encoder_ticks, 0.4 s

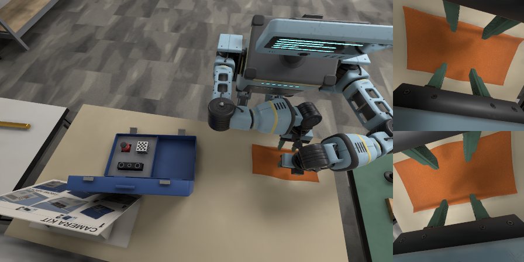R joints 131 4 -88 107 -94 92 -77, 411 62 53, 18 1 -98, 1 -100 -1, 49. L joints 127 20 -86 91 102 -98 -108, 497 58 53, -19 0 -98, 0 100 0, 50. Torso joints 283. Base. Camera 813 -250 823, -48 -11 -87, -17 99 -3
3537,2096,1042,3270,983,3093,1168,49,3490,2277,1071,3081,3211,933,819,50,283,0,0,2048

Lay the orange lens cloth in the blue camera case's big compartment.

3511,2097,1013,3269,948,3070,1162,49,3474,2279,1045,3078,3193,964,813,47,280,0,0,2048
